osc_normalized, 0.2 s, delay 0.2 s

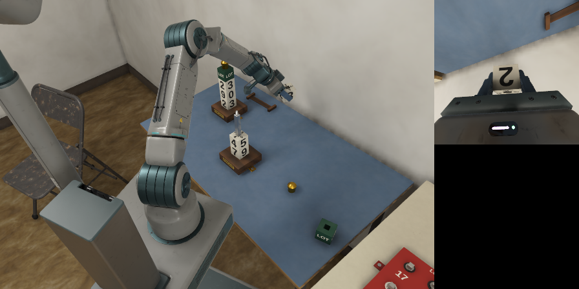R 731 -83 180, 44 -44 -78, 71 70 1, 49. Base. Camera -317 -431 985, 60 40 -69, 47 -88 -10

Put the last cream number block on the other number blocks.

[-0.108, 0.041, 0.196, -0.002, 0.003, -0.220, 0.28, 0.000, 0.000, 0.000]
